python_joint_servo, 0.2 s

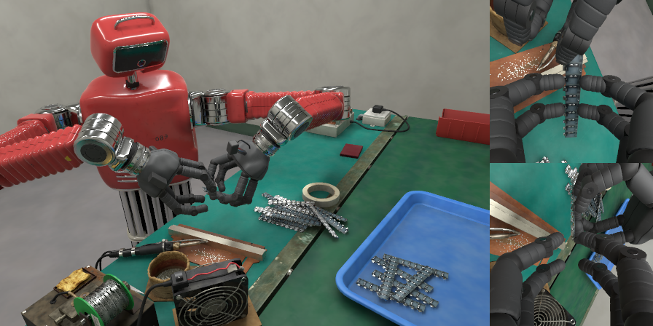R joints 111 16 -75 89 110 -61 -23, 548 158 141, -6 74 -67, -5 67 74, 15, tips 18 -16 147, 18 16 146, -18 16 146, -18 -16 146. L joints 116 68 -85 112 -49 70 -110, 499 187 110, -3 -70 -71, -88 -32 36, 14, tips 18 15 130, 18 -15 131, -18 -15 131, -18 15 130. Torso joints 175. Camera 1190 141 538, -88 14 -45, 19 98 -5
right.servo_j([1.932, 0.275, -1.317, 1.554, 1.925, -1.060, -0.403])
right.gripper.move(0.015)
right.move_thumb(0.018, -0.016, 0.147)
right.move_index(0.018, 0.016, 0.146)
right.move_middle(-0.018, 0.016, 0.146)
right.move_ring(-0.018, -0.016, 0.146)
left.servo_j([2.032, 1.183, -1.486, 1.956, -0.850, 1.228, -1.912])
left.gripper.move(0.014)
left.move_thumb(0.018, 0.015, 0.130)
left.move_index(0.018, -0.015, 0.131)
left.move_middle(-0.018, -0.015, 0.131)
left.move_ring(-0.018, 0.015, 0.130)
torso.move(0.175)

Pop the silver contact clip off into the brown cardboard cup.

right.servo_j([1.927, 0.267, -1.322, 1.554, 1.916, -1.052, -0.399])
right.gripper.move(0.016)
left.gripper.move(0.000)
left.move_thumb(0.018, 0.011, 0.127)
left.move_index(0.018, -0.006, 0.127)
left.move_middle(-0.018, -0.006, 0.127)
left.move_ring(-0.018, 0.006, 0.125)
